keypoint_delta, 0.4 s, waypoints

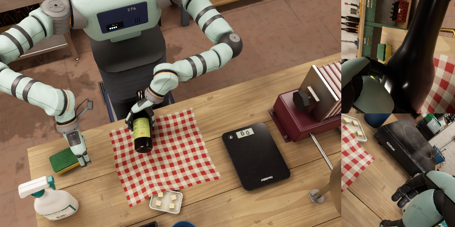R -299 963 392, 1 100 0, 30 0 -95, 31, tips 12 18 104, 18 62 105, 4 61 105. L -126 998 513, 7 86 -50, 99 -1 12, 55, tips 12 -8 106, 18 -75 107, 4 -76 105. Base. Camera 1073, -3 87 49, 100 3 0

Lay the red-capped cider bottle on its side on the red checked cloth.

R511503494496500506499501497t500500500i500500500m500500500 L510502494484502500514501504t501467493i499522498m500509499 B577444594
